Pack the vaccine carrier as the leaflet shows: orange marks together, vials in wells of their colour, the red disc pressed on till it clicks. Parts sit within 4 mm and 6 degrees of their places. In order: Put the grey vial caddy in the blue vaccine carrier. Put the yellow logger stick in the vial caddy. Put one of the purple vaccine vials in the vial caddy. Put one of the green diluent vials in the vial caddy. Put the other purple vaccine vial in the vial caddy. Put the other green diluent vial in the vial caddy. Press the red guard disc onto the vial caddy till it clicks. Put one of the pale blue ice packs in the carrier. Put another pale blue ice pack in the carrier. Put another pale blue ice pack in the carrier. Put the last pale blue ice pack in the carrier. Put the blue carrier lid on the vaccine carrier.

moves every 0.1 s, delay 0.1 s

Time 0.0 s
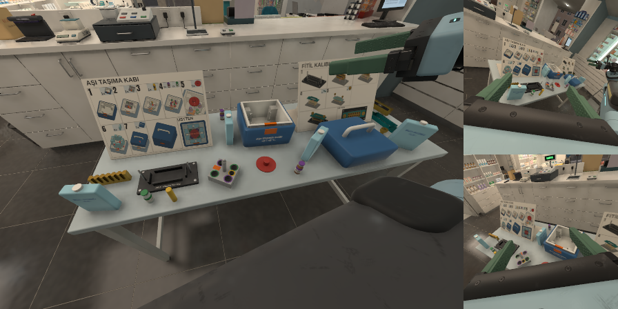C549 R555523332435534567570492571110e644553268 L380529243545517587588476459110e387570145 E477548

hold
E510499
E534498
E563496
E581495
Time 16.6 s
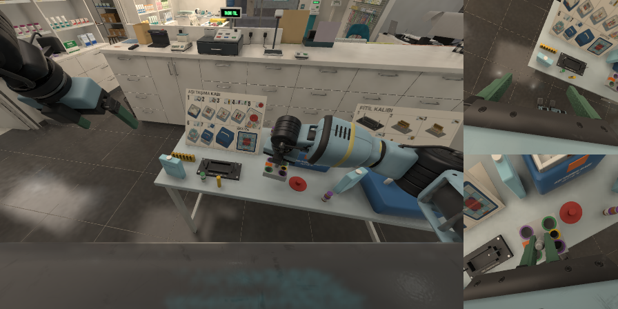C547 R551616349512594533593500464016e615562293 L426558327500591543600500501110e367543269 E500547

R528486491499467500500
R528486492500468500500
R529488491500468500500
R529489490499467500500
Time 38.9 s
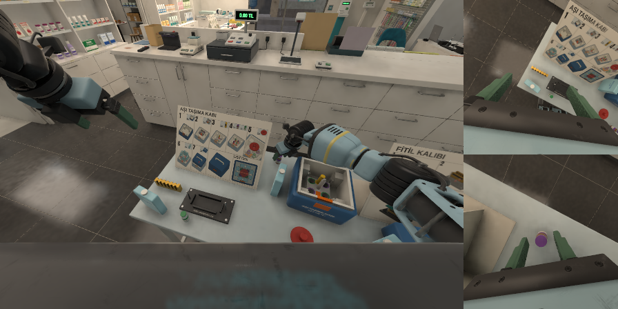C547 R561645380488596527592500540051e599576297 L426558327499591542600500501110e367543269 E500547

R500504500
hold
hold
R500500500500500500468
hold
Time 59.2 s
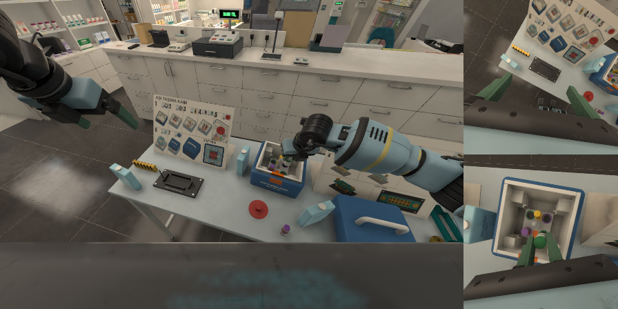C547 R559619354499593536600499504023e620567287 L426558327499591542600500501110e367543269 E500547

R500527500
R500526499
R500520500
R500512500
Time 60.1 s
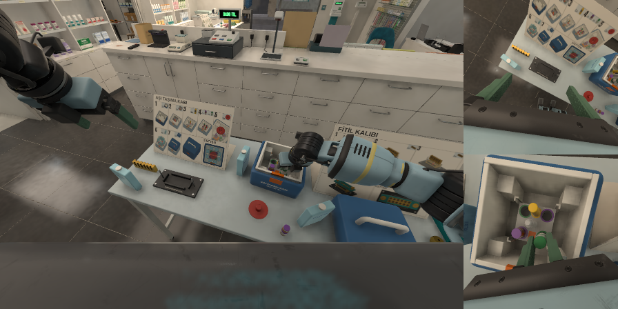C547 R559632354499593536600500504023e619573285 L426558327499591542600500501110e367543269 E500547

R501503500
R500504499
R500505500
R500506500
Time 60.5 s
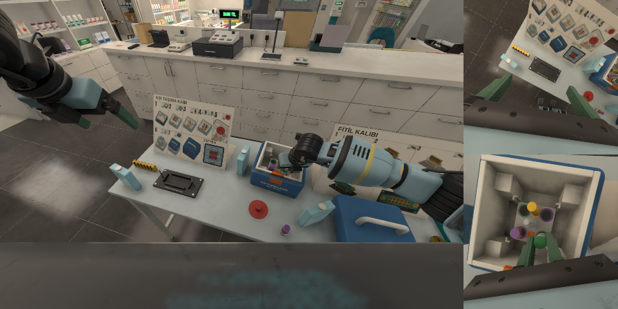C547 R560634354499593536600500504023e619573285 L426558327499591542600500501110e367543269 E500547

R500505500
R500505500500500499500
R500506500
R500506499
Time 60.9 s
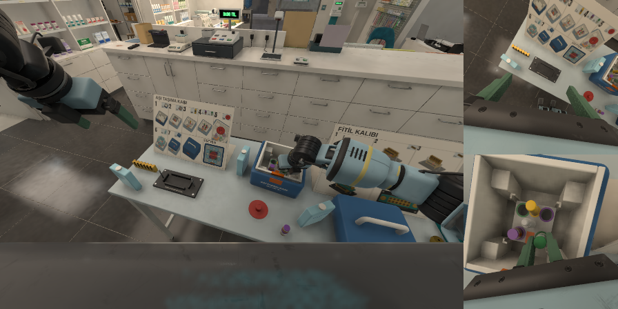C547 R560637354500593536600499504023e618574285 L426558327499591542600500501110e367543269 E500547

R500506499
R500505500
R500505500e500499501
R500505500e500499501
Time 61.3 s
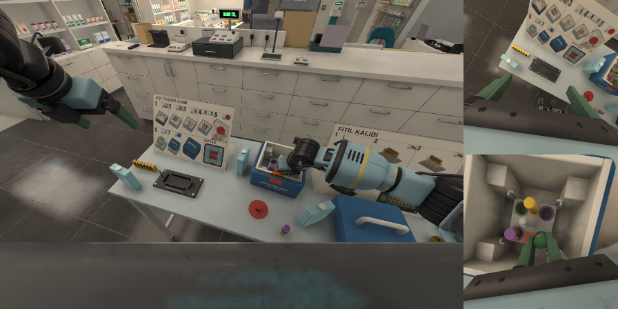C547 R560639354500593536600499504023e618575285 L426558327499591542600500501110e367543269 E500547

R500505500e500501500
R500504500e499502499
R500503500e499501499
Re500501500
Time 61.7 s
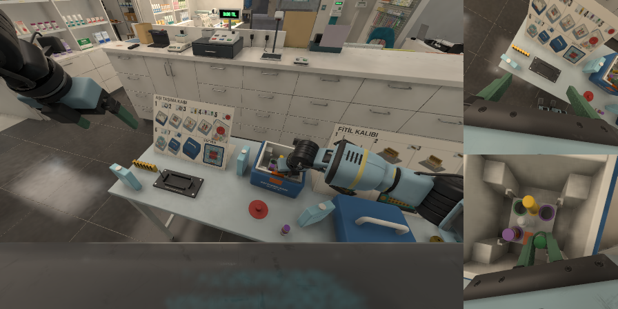C547 R560640354500593537600499504023e618575285 L426558327499591542600500501110e367543269 E500547

R500503500500500500500
hold
R500500500 L500500501
hold
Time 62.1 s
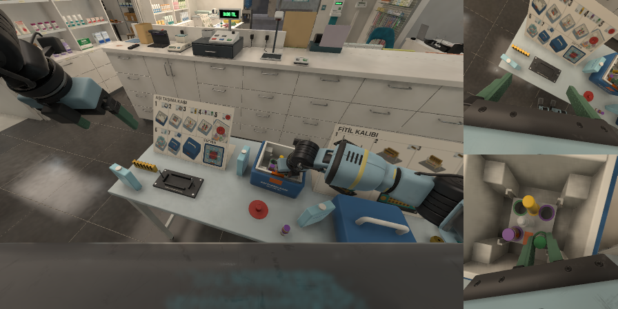C547 R560640354499593537600499504023e618575285 L426558327500591542600500501110e367543269 E500547

L500500500
hold
hold
hold
R500501500500500500510
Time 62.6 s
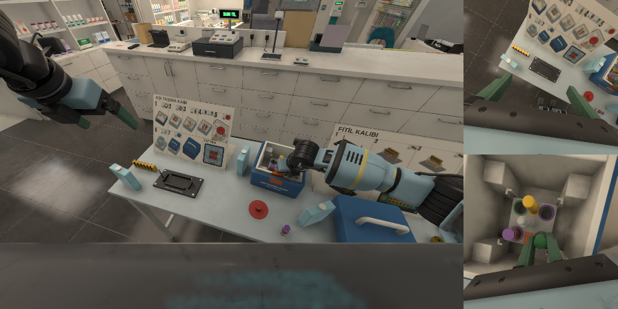C547 R560640354499593537600499504023e618575285 L426558327499591542600500501110e367543269 E500547

R500501500500500500509
hold
hold
R500497500
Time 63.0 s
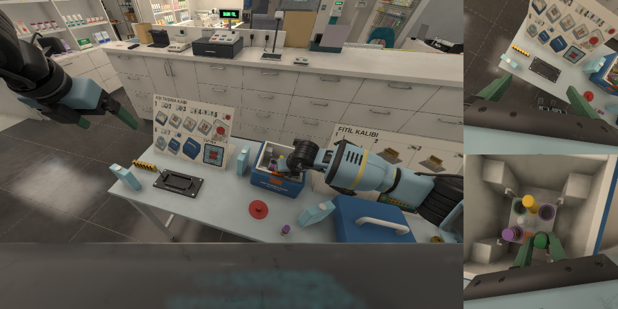C547 R560640354499593537600499504032e618575285 L426558327499591542600500501110e367543269 E500547

R500493500
R500486501
R500477500
R500469500
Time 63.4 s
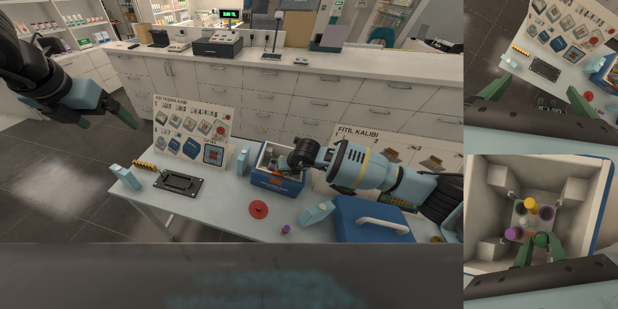C547 R560636354499593537600499504032e619573285 L426558327499591542600500501110e367543269 E500547

R500465500
R500463500499501500518
R501458499498503500500
R501453498498504500500
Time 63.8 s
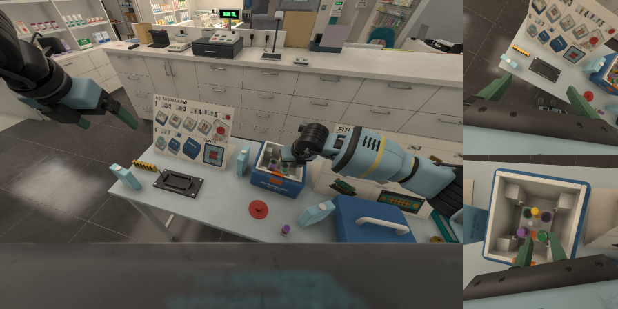C547 R560620353500593536600499503045e621566286 L426558327499591542600500501110e367543269 E500547

R503452495497504500500e502476504
R506463487496505500500
R509492476497506500500
R508519465496506500500
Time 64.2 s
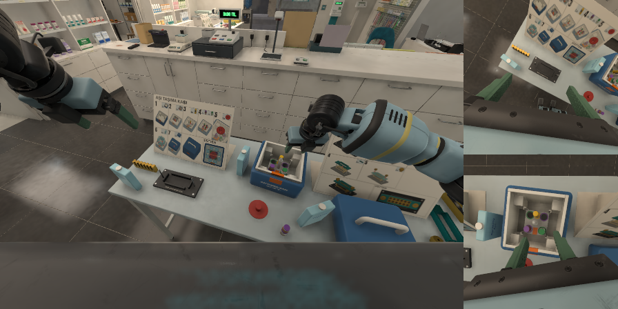C547 R562602350502595532600499495050e624560286 L426558328500591542600500501110e368543269 E500547

R501525458496506501500
R494523455496506501500
R490521453496506500500
R487519453496506500500
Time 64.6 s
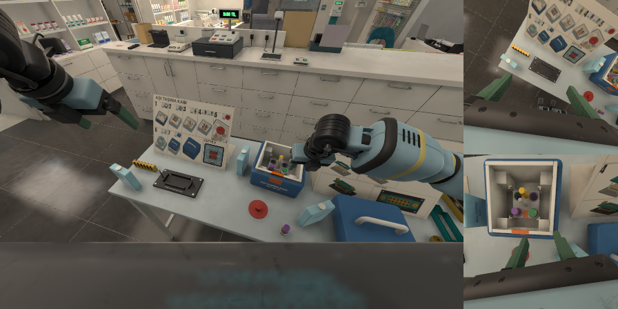C547 R561613331504596527599500486050e627565280 L426558327500591542600500501110e367543269 E500547

R486517453496506501500e501510496
R486517453496506501500e499511497
R486519454497506501500e496515498
R486522456497505501500e494518498
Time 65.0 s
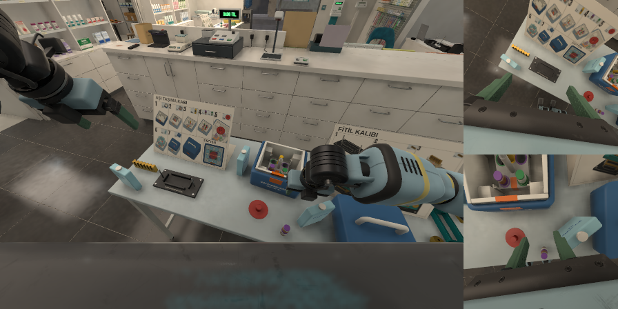C547 R556621310505598521597500477050e627570278 L426558327500591542600500501110e367543269 E500547

R487528461497504501500e494521497
R490528471498503501500
R495523483498502501500
R498516493
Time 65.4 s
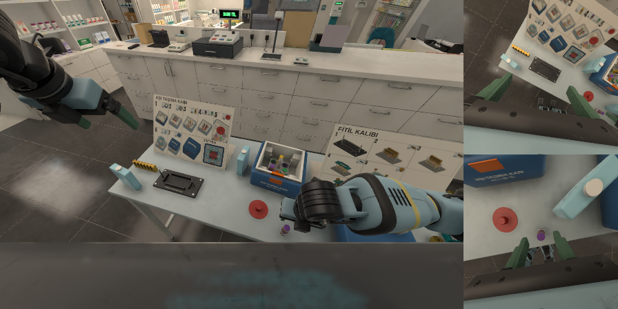C547 R551632295505598517596500471050e625578276 L426558327500591542600500501110e367543269 E500547

hold
R500502500500500500500
R500500500
hold
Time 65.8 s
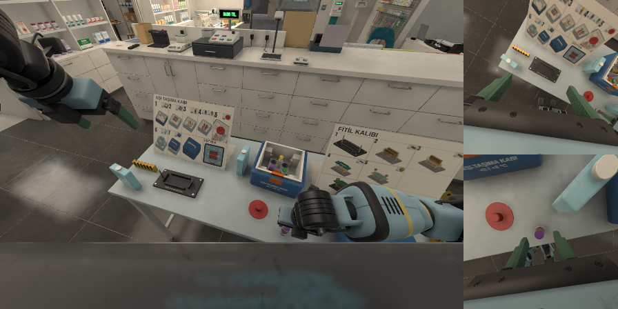C547 R551635294505598517596500471050e624579276 L426558327499591542600500501110e367543269 E500547

R500501500
R499503501
R499508502
R498514503
R499517502
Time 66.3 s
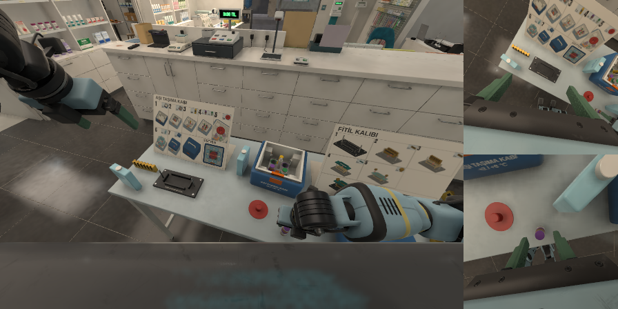C547 R550638294505598517596500471050e624581276 L426558327499591542600500501110e367543269 E500547

R500519501
R500517501500501500500
R500512500
R500507500
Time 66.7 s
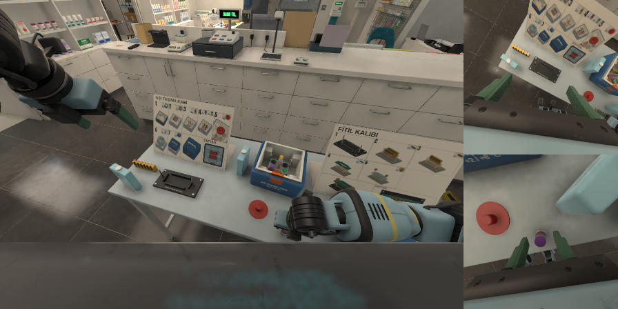C547 R550645295505598516595500470050e623584274 L426558327499591542600500501110e367543269 E500547

hold
hold
R500500500500500500468
hold
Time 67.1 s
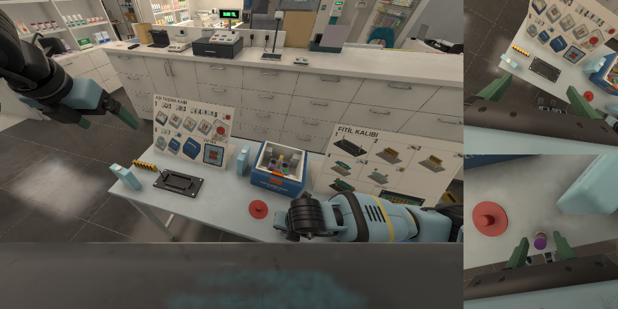C547 R550646295505598517595500470050e623584274 L426558327499591542600500501110e367543269 E500547

hold
hold
hold
hold
R500500500500500500494
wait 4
R500494500
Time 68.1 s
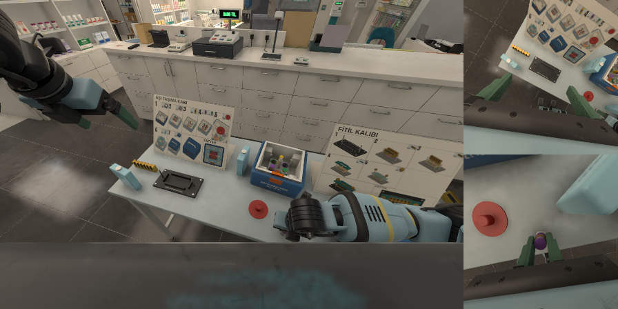C547 R550646295505598517595500470023e623584274 L426558327499591542600500501110e367543269 E500547

R500487500
R500478500e501490507
R499469501500498500500e501486509
R498461504500492499500e501482510
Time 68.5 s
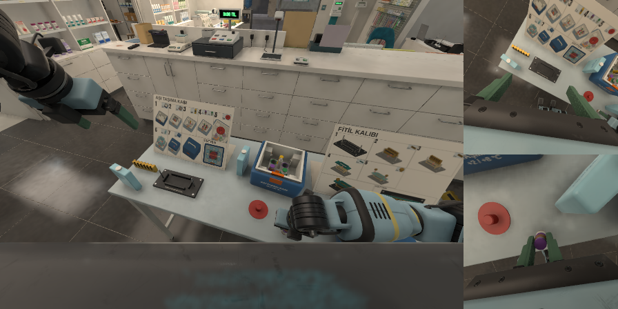C547 R550641295505598517595500470023e623582275 L426558327499591542600500501110e367543269 E500547

R497457508500484499500e501477512
R493459519499477500500e500474515
R492463530499473500500
R496471541500470500500
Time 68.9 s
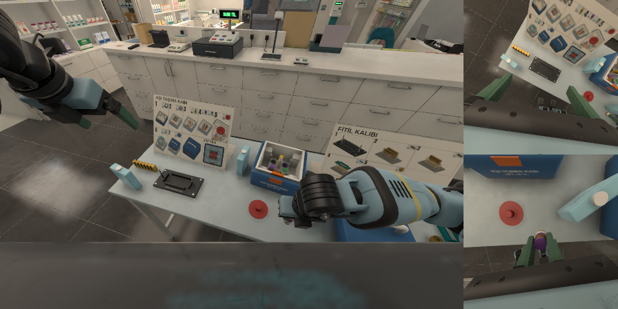C547 R548621301501598517600500498023e623569283 L426558327499591542600500501110e367543269 E500547

R503480547500468500500
R510486548500467500500
R512488547500467500500
R513490546500467500500
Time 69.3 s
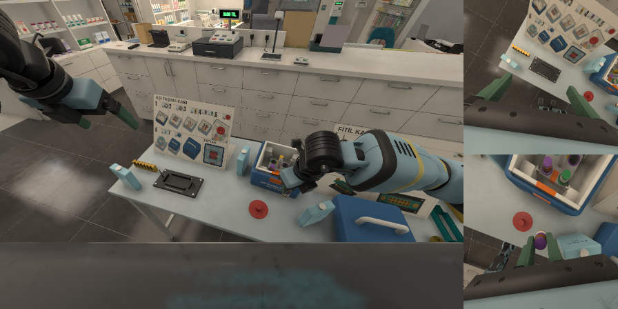C547 R550612321493599515589499545023e625562284 L426558327499591542600500501110e367543269 E500547

R514491545500466500500
R515493546501466500500
R516494547501467500500
R517496548500468500500
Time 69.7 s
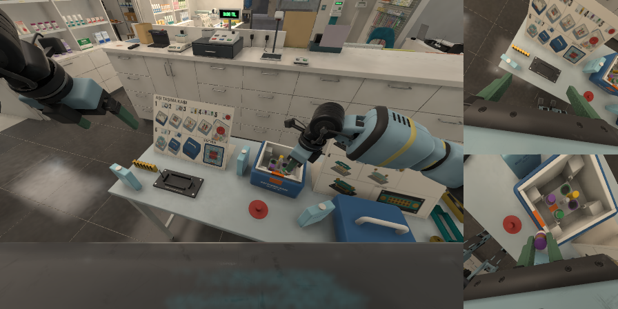C547 R556609342486599510556500583023e622559288 L426558327499591542600500501110e367543269 E500547

R516500548500469500500
R515507543501473500500
R513515535501479500500
R509523522501486500500
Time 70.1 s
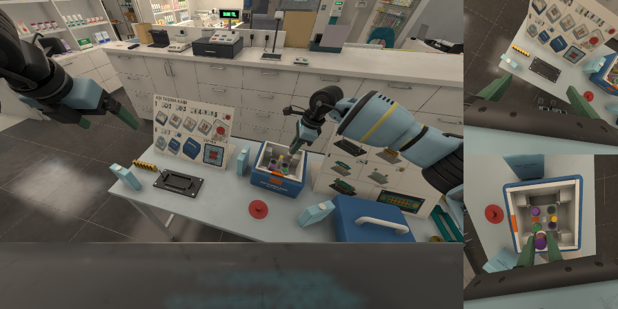C547 R562610361482598503517500599023e612559295 L426558327499591542600500501110e368543269 E500547

R504528510501491499500
R501529503
R500528500500499500500
R501528499
